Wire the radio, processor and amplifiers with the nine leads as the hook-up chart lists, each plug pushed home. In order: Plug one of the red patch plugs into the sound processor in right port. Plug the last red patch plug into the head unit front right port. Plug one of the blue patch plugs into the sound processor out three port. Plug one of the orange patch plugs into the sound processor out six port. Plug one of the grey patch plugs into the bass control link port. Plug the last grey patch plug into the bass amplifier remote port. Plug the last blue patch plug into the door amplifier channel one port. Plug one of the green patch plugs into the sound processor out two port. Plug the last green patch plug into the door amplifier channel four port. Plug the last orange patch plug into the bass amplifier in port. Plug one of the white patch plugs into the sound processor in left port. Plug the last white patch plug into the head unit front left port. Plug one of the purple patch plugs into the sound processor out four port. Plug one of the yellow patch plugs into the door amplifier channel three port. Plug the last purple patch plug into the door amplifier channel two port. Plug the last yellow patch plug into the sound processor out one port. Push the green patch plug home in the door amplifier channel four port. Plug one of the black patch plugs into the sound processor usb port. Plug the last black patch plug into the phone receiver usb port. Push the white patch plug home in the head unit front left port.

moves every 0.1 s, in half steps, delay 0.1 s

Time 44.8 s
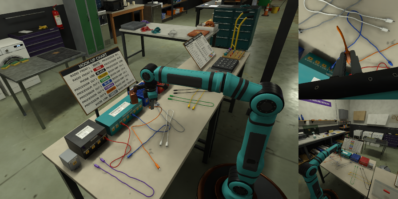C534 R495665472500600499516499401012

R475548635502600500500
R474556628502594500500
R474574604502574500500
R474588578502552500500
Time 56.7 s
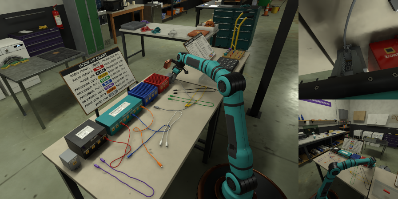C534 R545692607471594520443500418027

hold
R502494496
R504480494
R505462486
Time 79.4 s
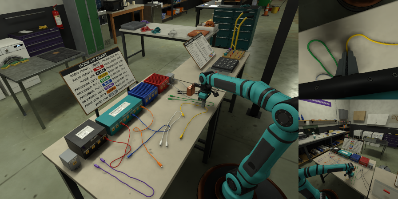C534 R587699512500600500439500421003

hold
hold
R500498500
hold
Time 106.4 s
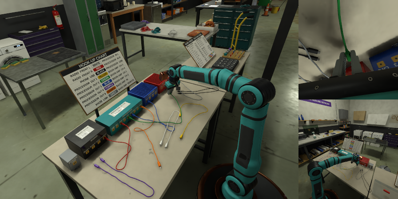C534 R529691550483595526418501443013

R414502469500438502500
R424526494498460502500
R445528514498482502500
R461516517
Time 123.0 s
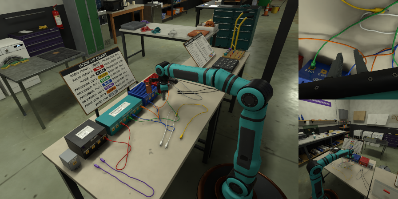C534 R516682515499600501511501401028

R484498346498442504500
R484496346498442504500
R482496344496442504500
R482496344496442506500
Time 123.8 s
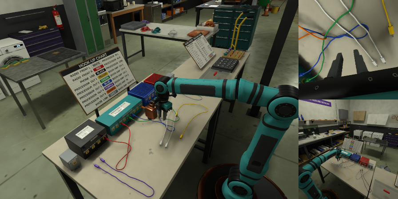C534 R510682461496600496574500433028

R486502348494444504500
R488524369496452502500
R490548397496460502500
R493558439
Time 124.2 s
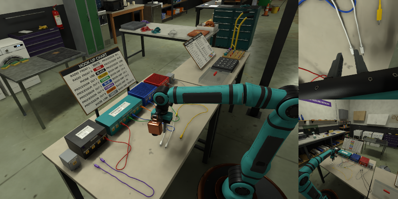C534 R507685436496600493592501461028

R496552472496490500500
R498532494
hold
hold
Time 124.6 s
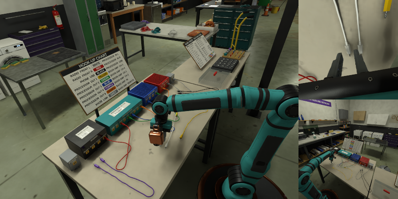C534 R506693431497600491595500467028

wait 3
R502498500
R502500502
hold
hold
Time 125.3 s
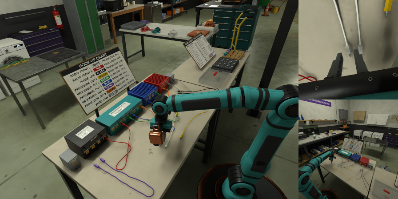C534 R506693431497600491594500467028

hold
R502512500
R502526500
R502538500
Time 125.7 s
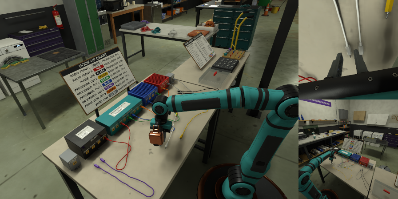C534 R506695431497600491594500467028

R502536498
R502526498
R502514498500500502472
hold
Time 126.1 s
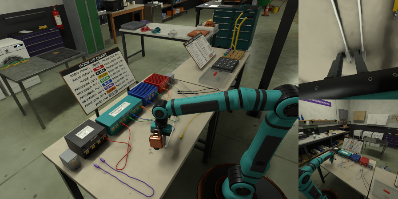C534 R507701431497600491594500467026

R502498500
R502498500500500500500
R502496502
R496482504
R485462507500502500500
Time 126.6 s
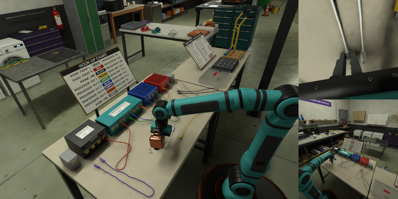C534 R507701431497599490594500467012

R461432513500516500500
R438414521500534500500
R417426530500562500500
R407454535500584500500
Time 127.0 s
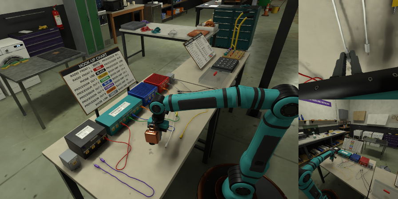C534 R501692433496599491591500459012

R405482537500600500500
R407494535502604500500
R409498533502604502500
R409498533502604502500
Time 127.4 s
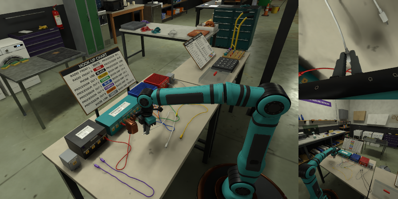C534 R484686439493600494556499417012

R409498535502604502500
R411500535500604502500
R411504535502602502500
R413508535502598502500
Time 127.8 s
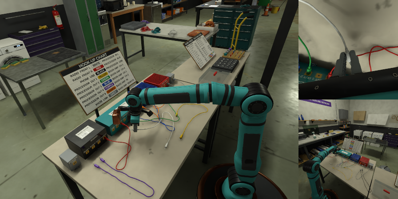C534 R468686446491600500495500400012

R419524538502578500500
R427538538500552500500
R443536536500526500500
R458520527
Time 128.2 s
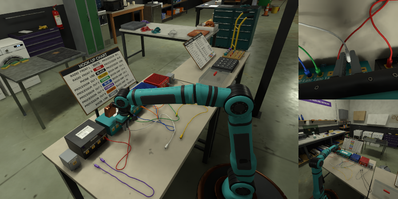C534 R453690452492600505447500415012

R479504516
hold
hold
hold
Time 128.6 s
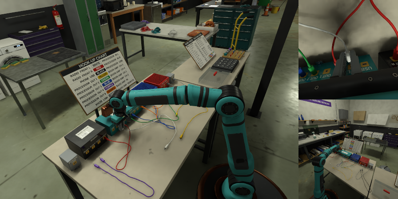C534 R447693456492600506443500418012

hold
hold
R498498502500502500500
R494498504
R489500507
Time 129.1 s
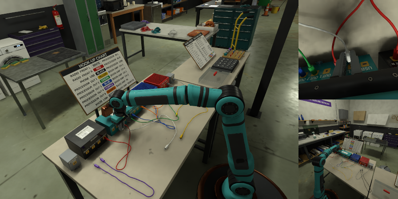C534 R447693456492600506443500418012

R485498509
R479498514500500502500
R473496518
R475498516
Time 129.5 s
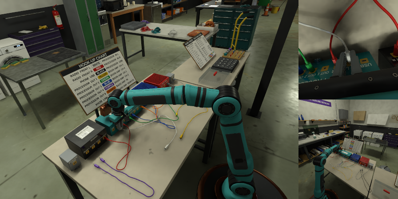C534 R444693458492600505442500418012

R483498511502500502500
hold
hold
R498498502
R502498498
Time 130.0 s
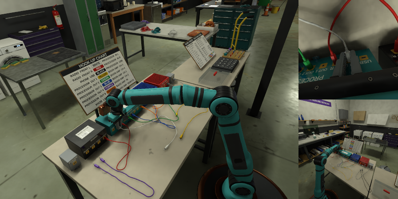C534 R442693459493600505442500418012

R504498496
hold
hold
R502498498500500500516
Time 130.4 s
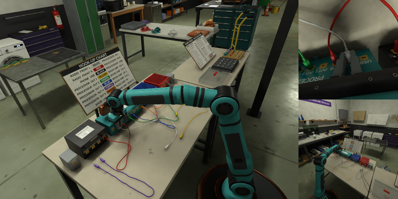C534 R442693459491599506442500418012

hold
hold
hold
R504494500
R506482498
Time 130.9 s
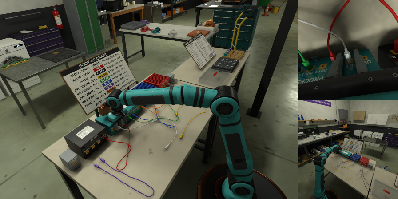C534 R442693459492599506442500418028

R513466493500496500500
R536446481500482500500
R563436469500462500500
R596450455500438500500
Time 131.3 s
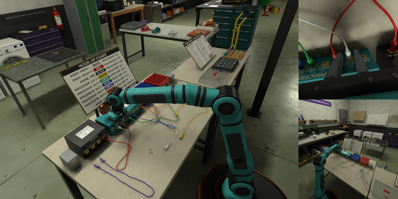C534 R444689458491599506445500416028

R614472447500420500500
R627494444500408500500
R629498442500404500500
R631498442498404500500
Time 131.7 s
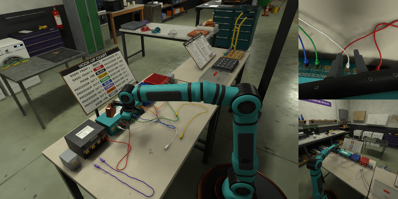C534 R463682449490599502486501401028

R631498442498404498500
R631498442498404498500
R631498442500404498500
R631498442500404498500
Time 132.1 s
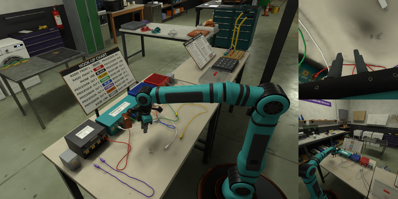C534 R486683439491599496545501411028

R629504444500408498500
R612528453498420498500
R587550463498438498500
R550560478498464498500
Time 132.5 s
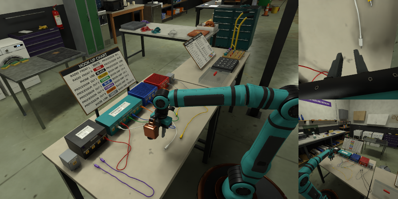C534 R508684429494600492586501449028

R523550490
R506530498
hold
R502500500500500500500
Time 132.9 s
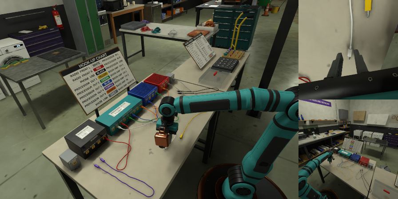C534 R514693426496600491593500463028

hold
hold
R500498496500510500500
R498500494500520500500
R499502488500536500500
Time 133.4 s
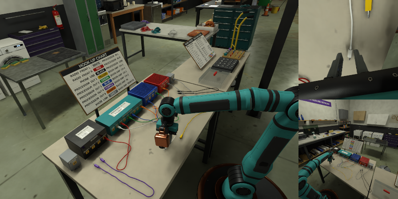C534 R514694426496600491593500462028

R499506484500546500500
R501514484500542500500
R501524490500526502500
R502530496500512502500
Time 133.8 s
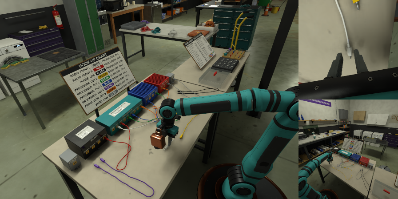C534 R514695424495600492581500441028

R502532498
R502524498
R502514498500500500472
R502504500
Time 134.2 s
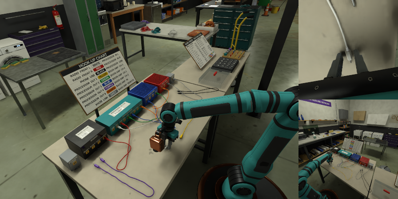C534 R514701423494599492578500437028

hold
hold
R500496500
R492484499
R480468498500502500500
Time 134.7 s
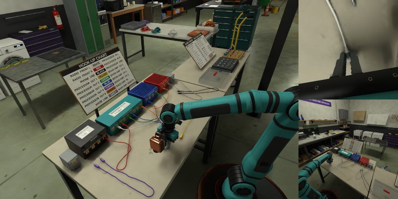C534 R514701423494599492578500437012

R450444498500512500500
R418430496500528500500
R384432495500554500500
R364448493500574500500
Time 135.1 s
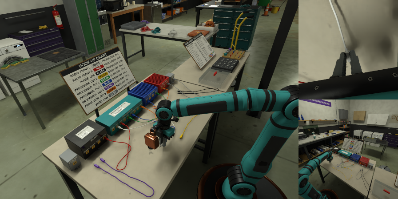C534 R506693423493599493573500432012

R352466492500586500500
R348478492500590502500
R346486492502590502500
R346492492502590502500
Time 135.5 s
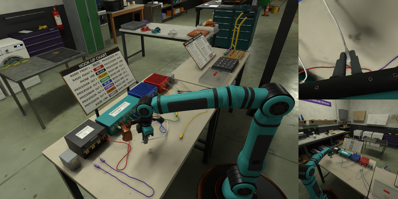C534 R481686422492600496532499405012

R346500492502586502500
R348506494500584502500
R352510494500578502500
R360516499500572502500
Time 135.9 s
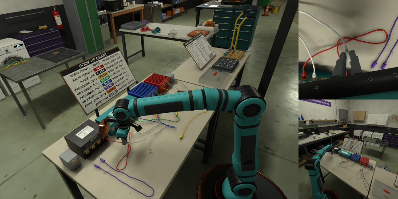C534 R453686420491600502479500402012

R381528509500554502500
R404538519500536502500
R434530525500518500500
R458516523
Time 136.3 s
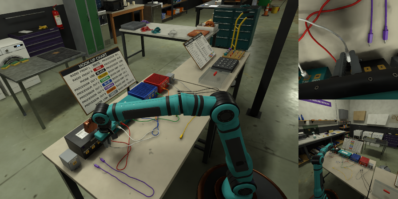C534 R431691421492600505445500416012

R479504516
hold
hold
hold
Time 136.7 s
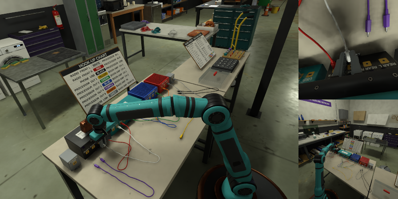C534 R425693424492600505443500418012

R500496504
R497496508498500498500
R493496510
R489496511
R479496516
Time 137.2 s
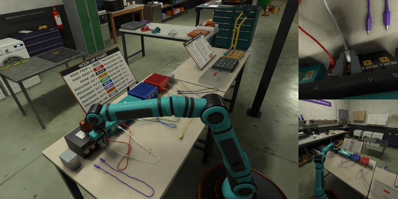C534 R424693425493600505443500418012

R472496522
R476498520
hold
hold
